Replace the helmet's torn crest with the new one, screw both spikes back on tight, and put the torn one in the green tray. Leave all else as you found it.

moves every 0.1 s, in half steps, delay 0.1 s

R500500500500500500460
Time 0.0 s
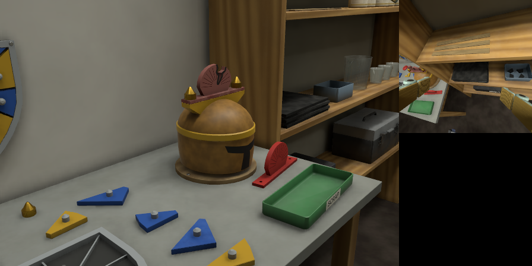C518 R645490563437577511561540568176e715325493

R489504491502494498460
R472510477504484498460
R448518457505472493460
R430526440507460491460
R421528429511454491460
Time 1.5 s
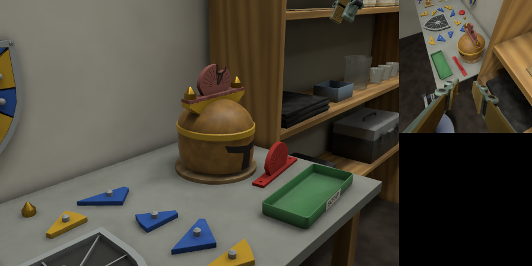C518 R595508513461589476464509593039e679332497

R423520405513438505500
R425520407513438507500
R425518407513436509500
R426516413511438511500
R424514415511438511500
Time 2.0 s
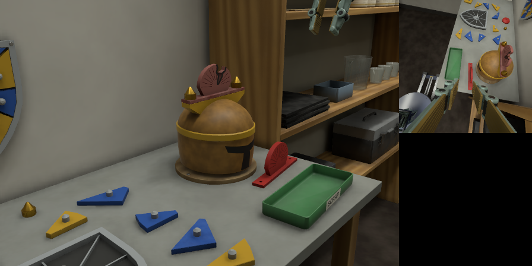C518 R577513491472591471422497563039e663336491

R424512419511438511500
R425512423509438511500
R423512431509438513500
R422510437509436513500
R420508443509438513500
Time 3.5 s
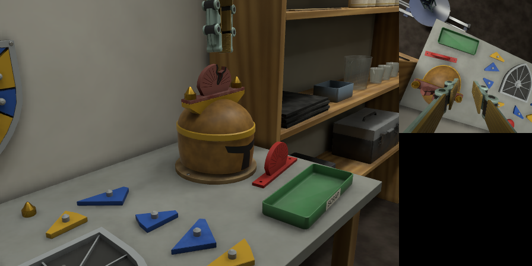C518 R506519467501599487458489410039e606373472

R411502538521456506500
R435500532516470504500
R458502522513482505500
R481500512507490505500
hold
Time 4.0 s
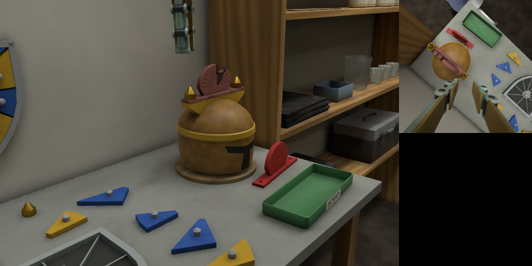C518 R491519473501600499484499401039e596383470

hold
R502500500502502502500
hold
hold
R500520504
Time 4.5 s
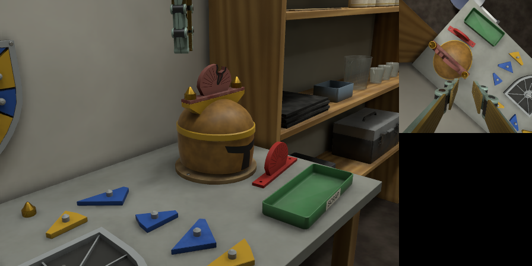C518 R491519474500600500483500401039e597382470

R501546508
R501576508
R500590504
R500586500
R500570500
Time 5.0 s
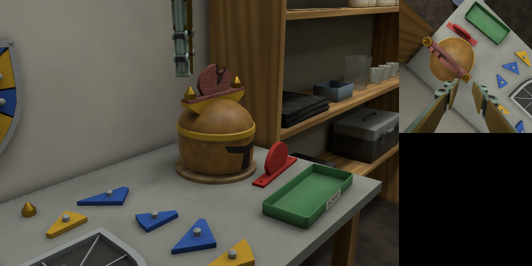C518 R491537475501600500483500401039e591390471

R502550500500502502500
R500538500
R500522500
hold
hold
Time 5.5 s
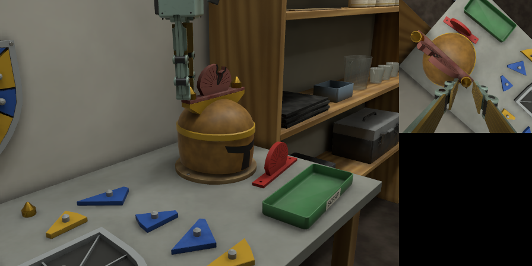C518 R491546475500600500483500402039e588394471

hold
R500502500500496500470
R500502498500488500500
R500502496500462500500
R499500492500436500500
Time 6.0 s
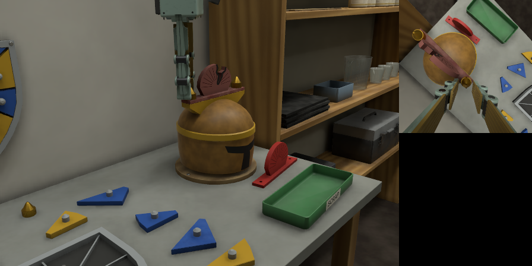C518 R491546474500600500495500400028e588394470

R501500492500422500500
R501500492500420500500
R503500494500420500500
R503500494500420500500
R503500494500420500500
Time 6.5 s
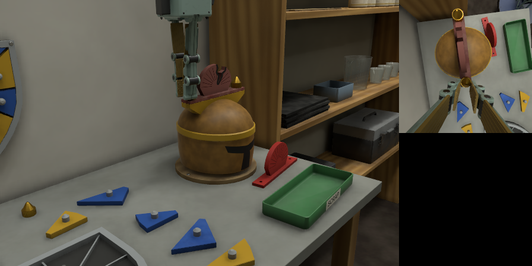C518 R492546473500600500563500422025e588394469

R505500493500420500500
R506500495500420500500
R506500497500420500500
R508500497500420500500
R508500499500420500500
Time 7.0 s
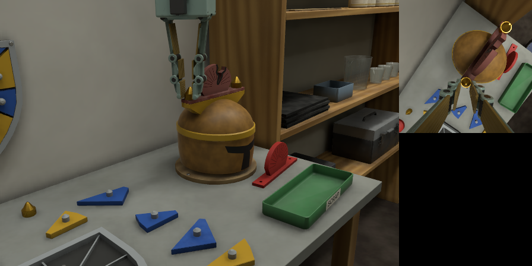C518 R493546472500600500597500477025e589393469

R508500499500420500500
R506500501500426500500
R504500500500452500500
hold
hold
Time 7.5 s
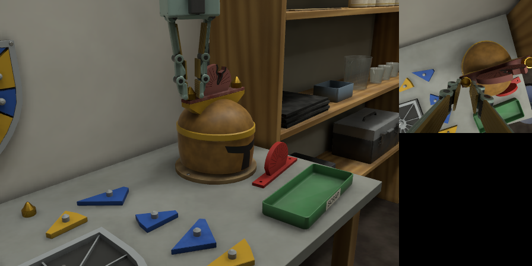C518 R495546472500600500594500535025e590392469

hold
R500500500500504500510
R498500498500514500508
R496500498500540500500
R494500499500566500500
R492500501500580500500
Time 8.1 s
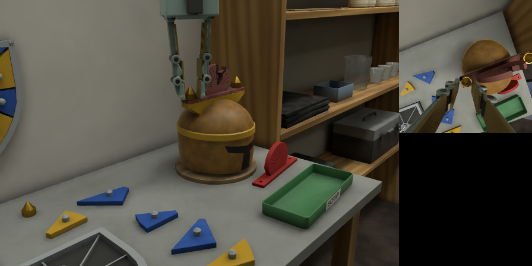C518 R494546471500600500598500522034e590392469

R492500501500582500500
R492500503500584500500
R492500505500584500500
R494500505500582500500
R494502505500582500500
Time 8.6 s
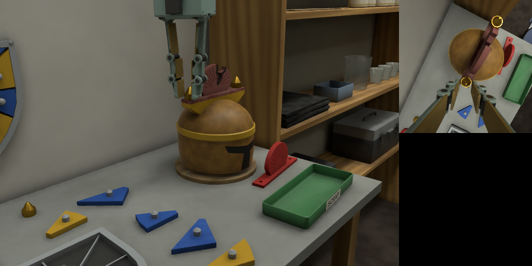C518 R492546472500600500582500443033e589394469

R494500505500582500500
R495500507500582500500
R497500508500582500500
R499500508500582500500
R501500508500582502500
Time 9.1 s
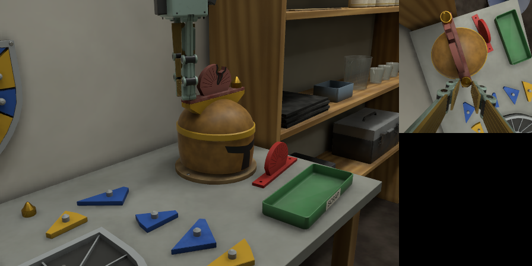C518 R491546474500600500520500402033e588395470

R501500506500580502500
R501498506500568500500
R498500504500538500500
R500500502500512500500
hold
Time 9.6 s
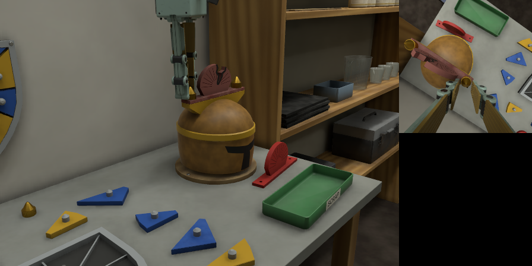C518 R491546475500600500466500406033e588394471

hold
R500500498500496500476
R500500498500488500500
R500500496500460500500
R499500494500432500500
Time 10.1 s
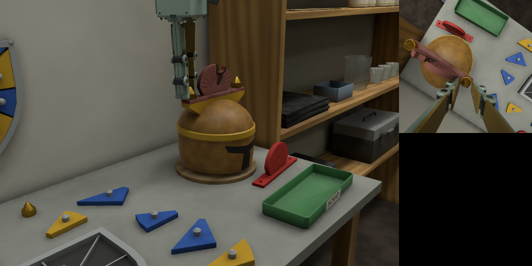C518 R491546475500600500469500405030e588394471

R499500492500418500500
R501500492500418500500
R501500492500418500500
R503500492500418500500
R503500494500418500500
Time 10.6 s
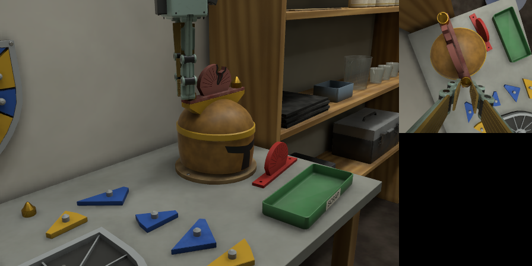C518 R491546473500600500545500410026e588394469

R505500493500418500500
R506500495500418500500
R506500495500418500500
R506500497500418500500
R508500499500418500500
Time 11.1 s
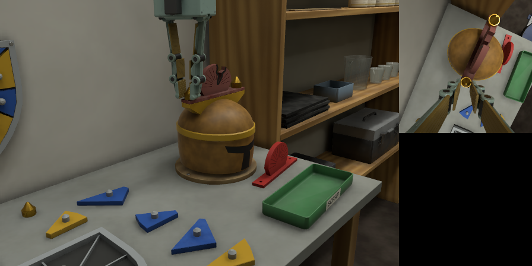C518 R493546472500600500594500465026e589393469

R508500499500418500500
R506500501500418500500
R506500501500430500500
R502500502500460500500
hold
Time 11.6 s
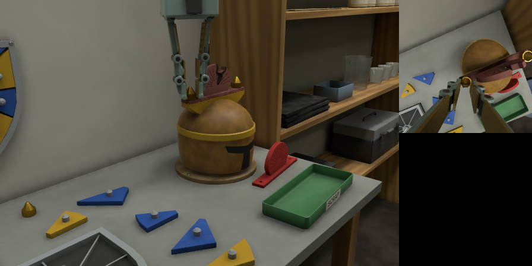C518 R495546472500600500594500533026e590392469

hold
R498500500500504500510
R498500500500514500507
R496500498500540500500
R494500499500568500500
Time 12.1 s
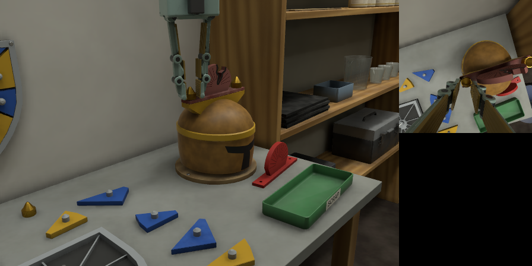C518 R494546472500600500596500528036e590392469

R492500499500580500500
R492500501500582500500
R492500503500582500500
R494500505500584500500
R494502505500582500500
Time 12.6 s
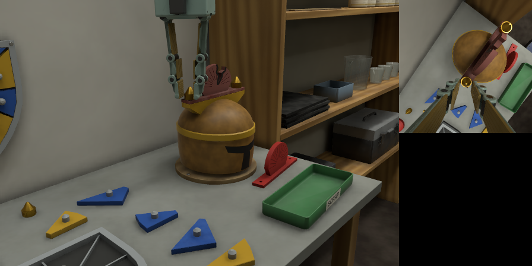C518 R493546472500600500593500463033e589393469

R494500505500582500500
R494500505500582500500
R495500507500582500500
R497500506500582500500
R499500508500582500500
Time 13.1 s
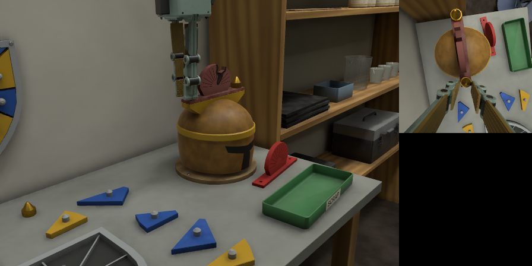C518 R491546473500600500535500406033e588394470

R501498508500582500500
R501498508500582500500
R501500506500570500500
R500500504500538500500
hold
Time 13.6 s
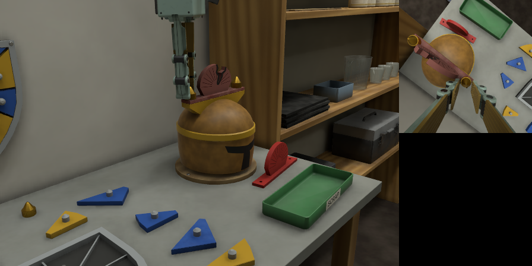C518 R491546475500600500467500406033e588394471

R500500500
hold
R500500500500498500481
R500500500500494500500
R500500498500480500500
R499500494500452500500
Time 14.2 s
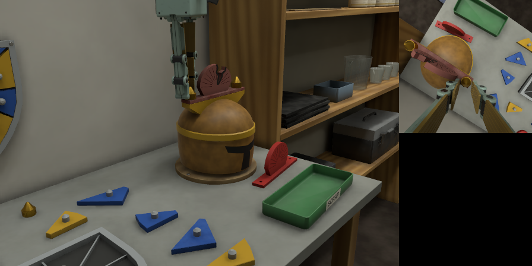C518 R491546475500600500469500405027e588394471

R499500492500428500500
R499500492500418500500
R501500492500418500500
R503500492500418500500
R503500494500418500500
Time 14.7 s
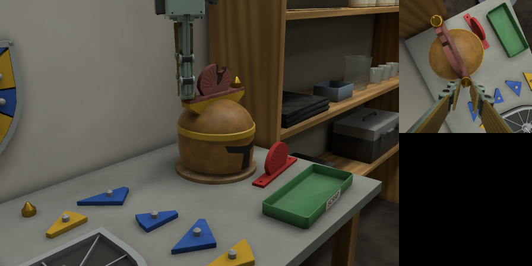C518 R491546473500600500534500406026e588394470

R505500493500418500500
R506500495500418500500
R506500495500418500500
R508500497500418500500
R508500497500418500500
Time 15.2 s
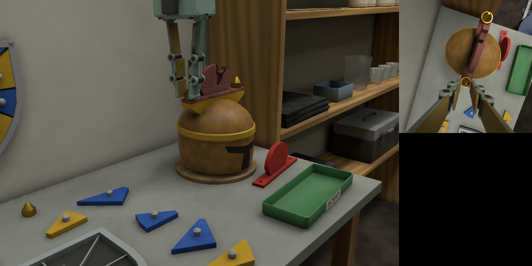C518 R493546472500600500590500456026e589393469

R508500499500418500500
R508500499500418500500
R508500501500418500500
R504500502500438500500
R502500502500472500500
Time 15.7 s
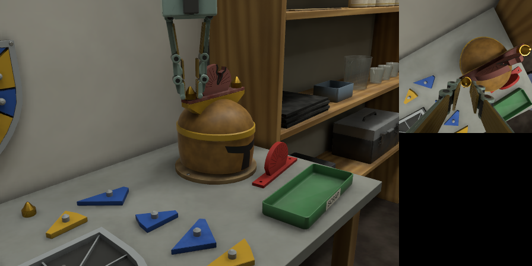C518 R495546472500600500596500529026e590392469

R500500500500494500500
hold
R500500500500500500510
R498500500500502500506
R498500500500506500500
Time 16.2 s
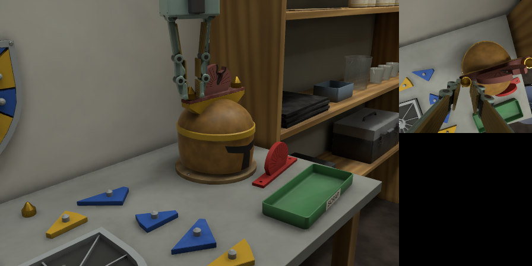C518 R495546472500600500594500534028e590392469

R498500500500528500500
R496500500500558500500
R492500499500576500500
R492502499500582500500
R492500501500582500500
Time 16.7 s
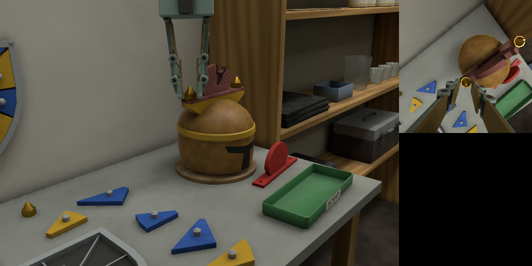C518 R493546472500600500599500484033e589393469

R492500503500582500500
R492500505500582502500
R494502505500584502500
R495500507500582500500
R495500507500582500500
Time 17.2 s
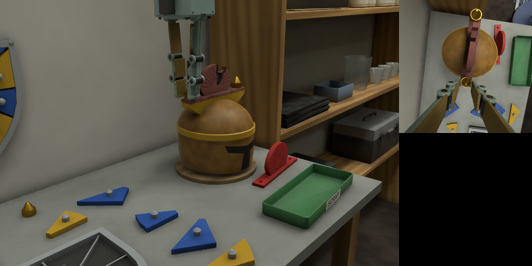C518 R492546472500600500566500425033e589394469

R497500506500582500500
R499498506500582500500
R499500508500580500500
R501500508500582500500
R503498506500578500500
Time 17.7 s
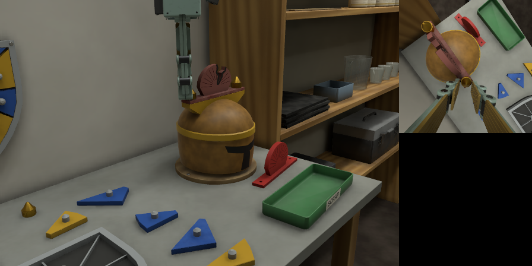C518 R491546475500600500489500401033e588394471

R500500504500552500500
R500502502500520500500
hold
hold
R500498500500496500481
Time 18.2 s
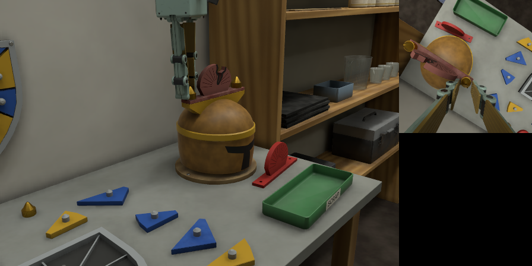C518 R491546475500600500466500406033e588394471

R500500500500488500500
R500500496500460500500
R499500494500432500500
R499500492500420500500
R501500492500418500500
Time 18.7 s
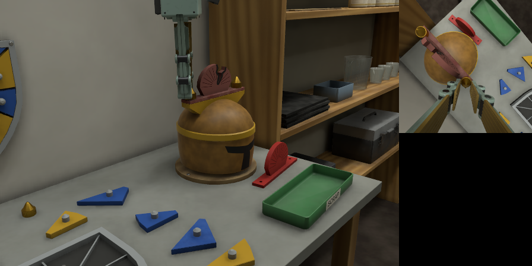C518 R491546474500600500508500400027e588394470

R501500492500418500500
R503500494500416500500
R503500494500418500500
R505500493500418500500
R506500495500418500500
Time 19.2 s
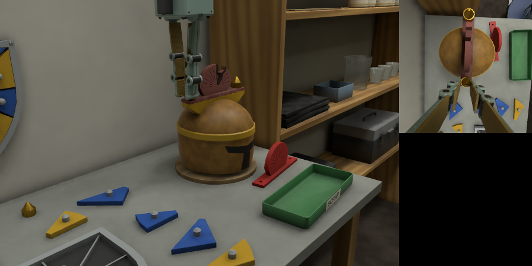C518 R492546472500600500574500433027e589394469

R506500495500418500500
R506500497500418500500
R508500499500418500500
R508500499500418500500
R508500501500418500500
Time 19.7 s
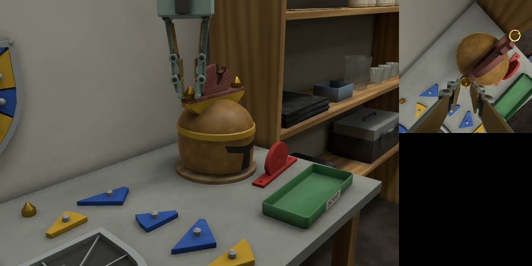C518 R494546472500600500600500495027e589392469

R506500501500430500500
R502500502500462500500
R500500500500488500500
hold
hold
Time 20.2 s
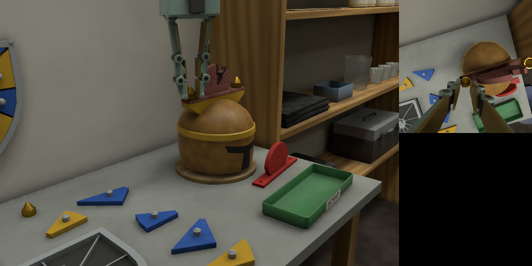C518 R495546472500600500594500535027e590392469

R500500500500504500510
R498500500500514500506
R496500500500540500500
R494500499500566500500
R492500499500580500500
